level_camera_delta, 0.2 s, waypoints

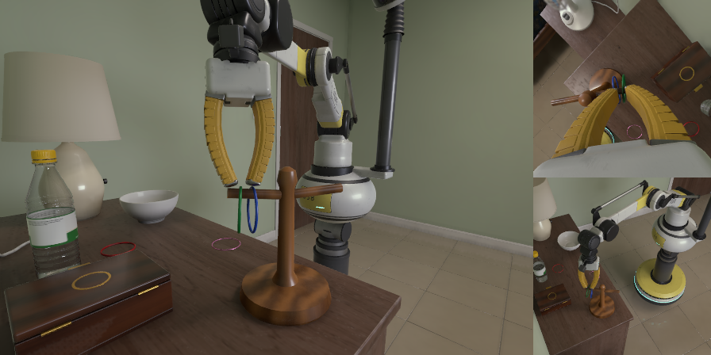R -34 76 373, 6 97 -22, -97 0 -23, 14. Camera 253, 0 18 98, 100 -1 0

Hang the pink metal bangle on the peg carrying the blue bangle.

R496492499499501506499
